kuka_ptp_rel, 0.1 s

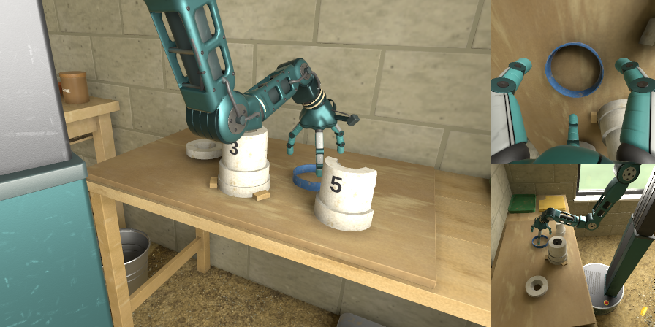R joints -10 15 92 -21 -64 -148, 556 50 96, 15 2 -99, -94 32 -14, 142, tips 0 -79 153, 69 40 153, -69 40 153. Torso joints 717. Base. Camera -148 -420 412, 63 67 -38, 73 -68 2

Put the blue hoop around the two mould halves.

PTP_REL {A1 0.21, A2 2.23, A3 -4.28, A4 0.48, A5 -0.50, A6 -0.41}
GRIP(141.8)
